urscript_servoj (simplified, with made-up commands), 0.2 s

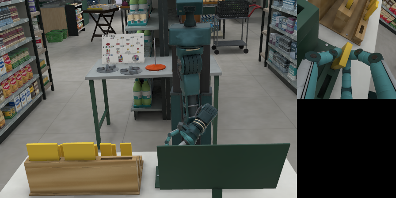R joints -23 1 139 -50 -92 150, 394 -80 965, 12 -79 -59, -99 -14 -2, 8, tips 0 -19 152, 8 4 149, -7 4 149. Torso joints 631. Base. Camera 1604 69 1696, -91 -17 -37, -16 99 -5
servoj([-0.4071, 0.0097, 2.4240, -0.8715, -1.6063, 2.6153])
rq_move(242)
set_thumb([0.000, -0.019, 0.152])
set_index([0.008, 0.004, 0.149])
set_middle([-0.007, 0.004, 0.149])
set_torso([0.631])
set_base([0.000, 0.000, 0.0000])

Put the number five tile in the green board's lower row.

servoj([-0.4067, 0.0100, 2.4254, -0.8701, -1.6077, 2.6136])
rq_move(254)
set_thumb([0.000, -0.009, 0.147])
set_index([0.007, 0.001, 0.147])
set_middle([-0.005, -0.001, 0.147])
set_base([0.000, 0.000, -0.0002])
